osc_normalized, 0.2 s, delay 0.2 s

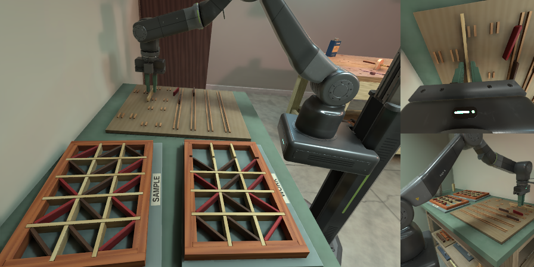R 731 1 39, 0 0 -100, -98 -18 0, 16. Camera 388 796 368, 13 -84 -53, -98 -20 8

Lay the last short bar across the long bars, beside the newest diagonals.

[-0.001, -0.002, -0.001, 0.000, 0.000, 0.000, 1.00]
